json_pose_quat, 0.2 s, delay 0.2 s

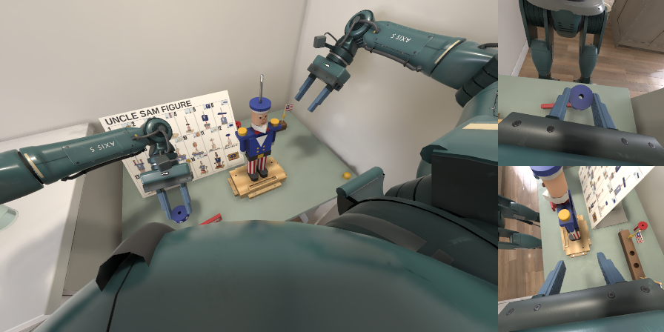R 440 -430 284, 4 56 -83, 100 -7 1, 59. L 339 40 158, -69 13 -71, 19 98 0, 39. Base. Head -29 52. Camera 95 -36 574, 54 -30 -78, -48 -88 0
{"right": {"position": [0.440, -0.430, 0.284], "rotation": [0.199, -0.698, -0.653, -0.218], "gripper": 0.059}, "left": {"position": [0.339, 0.040, 0.158], "rotation": [0.380, -0.088, -0.920, -0.034], "gripper": 0.039}, "base": [0.000, 0.000, 0.000], "head": [-0.500, 0.901]}

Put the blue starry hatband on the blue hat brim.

{"left": {"position": [0.359, -0.012, 0.218], "rotation": [0.382, 0.070, -0.921, 0.033], "gripper": 0.029}}
